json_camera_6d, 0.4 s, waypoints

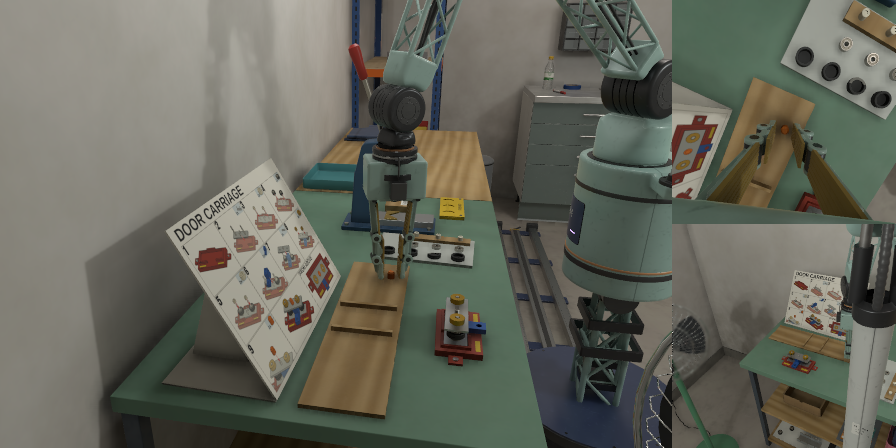R 119 91 1148, 1 93 36, 100 -3 6, 31. Base. Camera 1338, -1 -93 -36
{"arm": {"position": [0.119, 0.091, 1.148], "rotation": [-0.068, -0.359, 0.931, 0.998, -0.029, 0.062], "gripper": 0.031}, "base": [0.000, 0.000, 0.000]}

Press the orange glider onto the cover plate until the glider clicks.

{"arm": {"position": [0.118, 0.090, 1.149], "rotation": [-0.072, -0.364, 0.929, 0.997, -0.035, 0.064], "gripper": 0.007}, "base": [0.000, 0.000, 0.000]}
